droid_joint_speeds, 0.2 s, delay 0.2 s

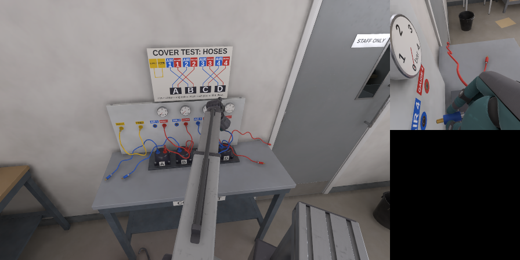R joints 73 95 248 -18 -70 116, 248 -823 1077, 46 -48 -75, -88 -17 -44, 0, tips 11 39 122, 21 59 122, 7 32 70, -8 29 64, -17 29 64. Torso joints 699. Base. Head -64 35. Camera -9 89 1696, 35 -74 -58, -90 -43 0

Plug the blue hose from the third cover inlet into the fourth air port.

[-0.05, 0.00, 0.023, -0.17, -0.11, 0.24, 0.99, 0.000, 0.000, 0.000, 0.000, 0.000, 0.000, 0.000, 0.000, 0.000, 0.000, 0.000, 0.000, 0.000, 0.000, 0.000, 0.000, 0.000, 0.000, 0.00, 0.00, 0.00]
